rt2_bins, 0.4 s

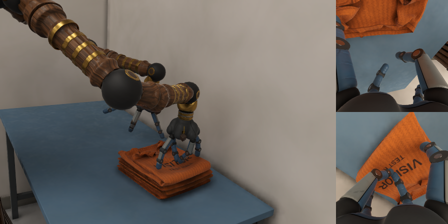R 615 -411 918, -1 6 -100, -11 99 6, 0, tips 0 -6 179, 106 0 178, 0 9 179, -105 0 179. L 566 -102 960, -26 22 -94, -63 -77 0, 36, tips 0 28 178, 146 0 158, 0 -28 179, -143 0 161. Base. Camera -154 -1361 1489, 56 77 -30, 82 -57 7

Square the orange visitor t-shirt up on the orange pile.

0 128 129 126 126 128 128 255 128 128 128 122 128 128 128 128 128 134 128 128 128 128 128 128 128 128 208 128 128 128 128 128 128 128 128 128 128 128 128 128 128 128
